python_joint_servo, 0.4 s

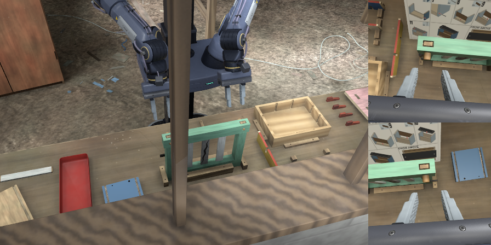R joints 28 18 40 98 -46 52 30, 530 -246 279, 43 -1 -90, -2 -100 0, 40. L joints -33 32 -2 89 -36 52 47, 535 25 279, 42 0 -91, -1 -100 0, 40. Torso joints 511. Base. Camera 1387 -418 1143, -67 20 -72, 27 96 1
right.servo_j([0.481, 0.322, 0.701, 1.719, -0.795, 0.903, 0.517])
right.gripper.move(0.040)
left.servo_j([-0.579, 0.551, -0.039, 1.557, -0.628, 0.909, 0.820])
left.gripper.move(0.040)
torso.move(0.511)
base.move(0.000, 0.000, 0.000)

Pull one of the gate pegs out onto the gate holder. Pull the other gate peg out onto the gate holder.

right.servo_j([0.465, 0.350, 0.688, 1.711, -0.819, 0.896, 0.536])
left.servo_j([-0.565, 0.563, -0.042, 1.563, -0.635, 0.877, 0.812])
left.gripper.move(0.037)
